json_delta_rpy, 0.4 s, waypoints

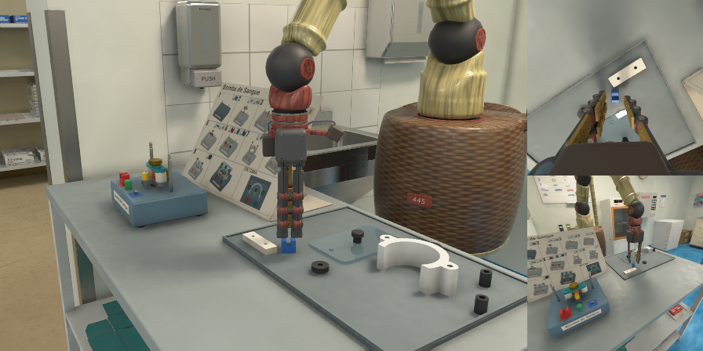R 637 -87 67, 0 0 -100, -76 -64 0, 36. Camera 1337 393 401, -76 -58 -28, -61 79 0

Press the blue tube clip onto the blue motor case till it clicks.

{"arm": {"position": {"x": 0.0, "y": 0.3, "z": -31.4}}}
